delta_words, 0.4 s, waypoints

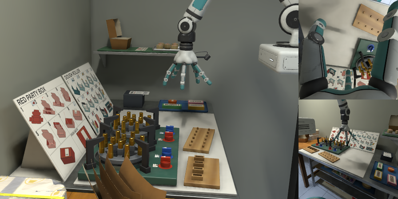R 165 301 1565, 0 100 0, -74 0 -67, 158, tips 0 -90 147, 112 -36 130, 53 73 147, -53 73 147, -109 -35 133. Base. Camera 525, 0 24 97, 100 -2 0

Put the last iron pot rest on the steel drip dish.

done
